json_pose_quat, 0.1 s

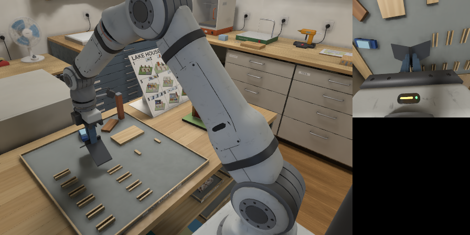R 619 117 101, 0 0 -100, -100 -3 0, 7. Base. Camera -56 345 585, 63 -57 -52, -67 -74 1
{"arm": {"position": [0.619, 0.117, 0.101], "rotation": [0.002, -0.717, 0.697, 0.001], "gripper": 0.007}, "base": [0.000, 0.000, 0.000]}

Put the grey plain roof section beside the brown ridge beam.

{"arm": {"position": [0.610, 0.069, 0.132], "rotation": [0.002, -0.720, 0.694, 0.002], "gripper": 0.000}}
